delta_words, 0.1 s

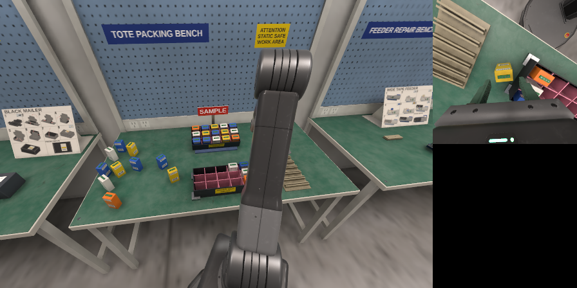R 243 608 579, 0 100 0, -75 -1 -67, 62. Base. Camera 727, 0 63 77, 100 0 0

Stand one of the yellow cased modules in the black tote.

R right 5 down 2 ccw 1 B500500500
